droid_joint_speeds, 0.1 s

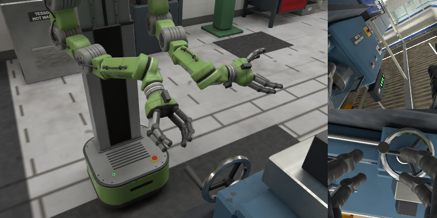R joints -18 -10 71 47 138 59 91, 708 -84 936, 89 -8 -45, 0 98 -18, 46, tips 18 -31 146, 18 31 146, -18 31 146, -18 -31 146. L joints -10 5 69 21 59 114 105, 585 362 982, 12 99 -12, -83 17 53, 126, tips 18 74 147, 18 -74 147, -18 -74 147, -18 74 147. Torso joints 608. Camera 1173 -374 1437, -71 39 -58, 48 88 0

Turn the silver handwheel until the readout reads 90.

[0.00, 0.00, 0.02, -0.02, 0.00, -0.01, 0.00, 0.64, 0.000, 0.000, 0.000, 0.000, 0.000, 0.000, 0.000, 0.000, 0.000, 0.000, 0.000, 0.000, 0.00, 0.00, -0.02, 0.04, 0.00, 0.00, -0.01, 0.00, 0.000, 0.000, 0.000, 0.000, 0.000, 0.000, 0.000, 0.000, 0.000, 0.000, 0.000, 0.000, -0.086]
